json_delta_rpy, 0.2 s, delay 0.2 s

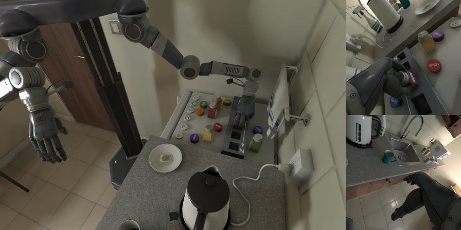R 425 -158 302, 0 0 -100, 100 0 0, 96, tips 15 -12 123, 21 106 124, 4 106 125, -13 107 122, -28 104 102. L 400 599 88, 0 0 -100, -77 63 0, 40, tips 15 -17 124, 24 -72 126, 6 -73 126, -10 -43 56, -22 -42 51. Base. Camera 910 113 791, -68 18 -71, 32 94 -7

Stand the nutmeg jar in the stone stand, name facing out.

{"left": {"position": {"x": -0.5, "y": -2.9, "z": 21.3}, "rotation": {"roll": -0.1, "pitch": 0.1, "yaw": 0.5}, "grip": 0.48, "thumb": {"thumb_x": 0.0, "thumb_y": -0.8, "thumb_z": -0.9}, "index": {"index_x": 0.0, "index_y": 0.1, "index_z": 0.0}, "middle": {"middle_x": 0.2, "middle_y": 0.1, "middle_z": 0.0}}}
